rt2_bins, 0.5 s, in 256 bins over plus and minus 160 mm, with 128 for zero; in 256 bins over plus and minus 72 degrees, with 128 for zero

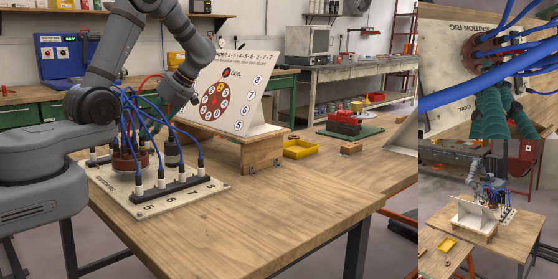R 423 190 160, -40 44 -81, -56 59 59, 19. Base. Camera -45 -748 446, 58 76 -29, 79 -61 -1

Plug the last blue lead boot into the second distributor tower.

0 129 128 117 128 128 128 255 128 128 128
